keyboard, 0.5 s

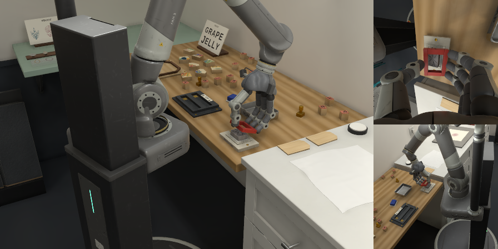R 172 650 1207, -32 93 -16, 83 36 42, 52, tips 0 -39 175, 30 36 178, 0 36 178, -30 36 178. Base. Camera 1539, -2 48 88, 100 3 0

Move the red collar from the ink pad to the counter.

> d11 r16 w2 i8 l17 x14
